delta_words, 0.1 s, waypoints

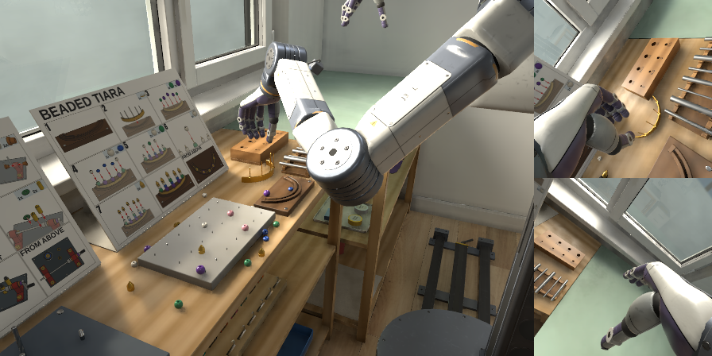R 279 119 1260, 0 100 0, -89 0 45, 96, tips 15 -12 123, 21 106 124, 4 106 125, -13 107 122, -28 104 102. L -8 351 963, 1 100 0, 56 -1 -83, 24, tips 15 -27 124, 21 -66 125, 4 -67 125, -12 -67 122, -27 -70 110. Base. Camera 475, 0 44 90, 100 1 0

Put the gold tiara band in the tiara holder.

R near 1 L right 1 down 26 away 7 tipaway 0 open 1t500500500i500500500m500500501l500500500 B500499500
